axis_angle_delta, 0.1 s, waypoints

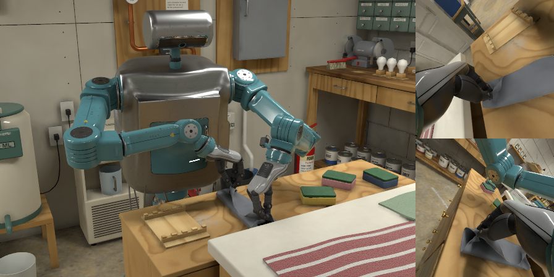R 385 102 47, -2 17 -99, 20 97 16, 0, tips 14 40 125, 21 49 125, 4 49 126. L 593 110 47, -2 16 -99, -41 90 15, 0, tips 13 -38 125, 19 -49 125, 5 -50 125. Base. Camera 1499 -328 560, -91 29 -30, 30 95 -1

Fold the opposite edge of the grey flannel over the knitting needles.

right position: 0.3 -0.9 -0.4; rotation: 0.14 0.22 -0.97 9.3; thumb: 0.3 2.3 -0.9; index: -0.2 -1.5 -0.6; middle: 0.1 -0.8 -0.4
left position: 0.0 -1.3 -0.4; rotation: 0.17 -0.15 0.97 9.5; thumb: 0.4 -2.6 -1.0; index: 0.0 1.3 -0.6; middle: 0.0 0.7 -0.4
base: 0.0 0.0 0.0
